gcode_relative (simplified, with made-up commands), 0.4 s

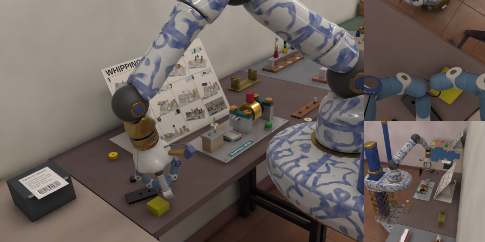R 317 367 44, 1 -25 -97, 1 97 -25, 10, tips 0 -6 131, 15 7 132, -15 7 132. Base. Camera -265 811 581, 67 -59 -45, -69 -71 -9

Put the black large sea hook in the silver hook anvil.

G91 G1 X2.9 Y-88.9 Z16.0 A0.0 B0.0 C0.0 S0.0
